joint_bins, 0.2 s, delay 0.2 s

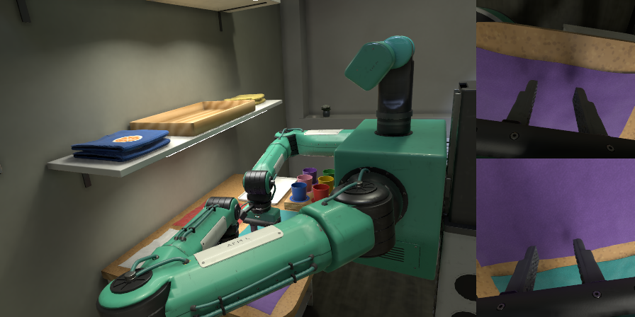R joints 85 15 -94 116 -96 88 11, 407 33 39, -1 -1 -100, 100 2 -1, 44. L joints 85 58 -95 134 82 -86 -13, 404 228 37, -1 0 -100, 100 2 -1, 45. Torso joints 493. Base. Camera -31 801 601, 52 -80 -30, -85 -52 -10

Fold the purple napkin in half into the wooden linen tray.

125 129 126 128 124 125 127 101 125 128 126 127 123 131 128 104 128 128 128 128
